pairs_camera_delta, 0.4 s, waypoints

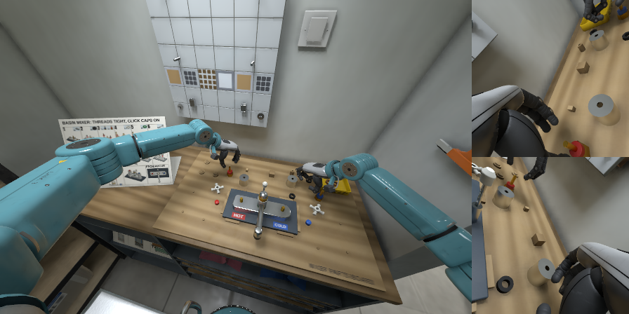R 280 112 633, 0 74 68, -43 -61 66, 21, tips 17 22 107, 17 72 108, 6 44 74. L -28 25 694, 0 74 67, -78 42 -46, 42, tips 15 -18 124, 24 -75 125, 6 -75 125. Base. Camera 578, 0 -74 -67

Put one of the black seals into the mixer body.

R: position x=-44 y=+25 z=+1 rotation rx=+0.0 ry=-20.0 rz=-18.4 grip=+1 thumb thumb_x=+0 thumb_y=-1 thumb_z=+0 index index_x=+0 index_y=+1 index_z=+0 middle middle_x=+0 middle_y=+0 middle_z=-1 | L: position x=+0 y=+0 z=+0 grip=+1 thumb thumb_x=+0 thumb_y=+0 thumb_z=+0 index index_x=+0 index_y=+0 index_z=+0 middle middle_x=+0 middle_y=+0 middle_z=+0
